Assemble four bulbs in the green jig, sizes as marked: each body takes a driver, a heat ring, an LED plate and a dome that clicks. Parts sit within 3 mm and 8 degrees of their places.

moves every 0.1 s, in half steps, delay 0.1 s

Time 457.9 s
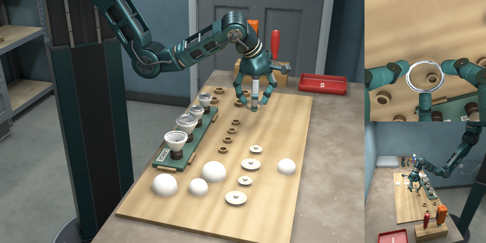C527 R544631539501600500407501464048t500468652i528516652m472516652e471602552

R421478438500522503500i494495498
R422482437500524503500i494496498
R422486437500524503500i495496499m505497499
R420488437500526500500t500504499i495496499m504497499
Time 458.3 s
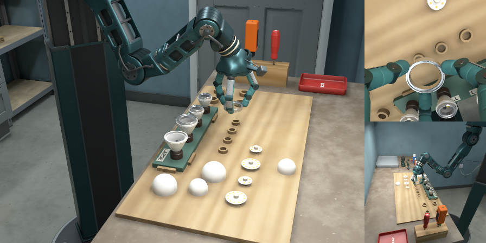C527 R528626526500600500402500480048t500467652i528516652m472516652e462606548

R421490435500528500500i496496499
R421492435499528501500t500503499i496496499m504498499
R420496437500530503500i497497499m503498499
R421498438500530503500t500502499i497497499m502498499
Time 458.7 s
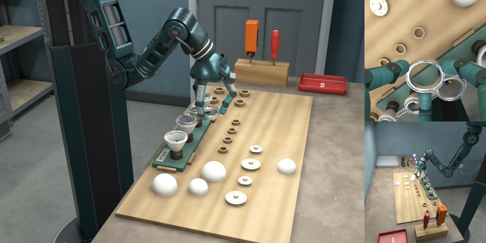C527 R510624512501600500400501500049t500467652i528516652m472516652e454608545

R428500442499528501500i497497499
R436504449499526501500t500503499i497497499m503498499
R450508460499522501500t500505499i495495498m505497499
R466510472499514501500t500506498i493494497m507496498
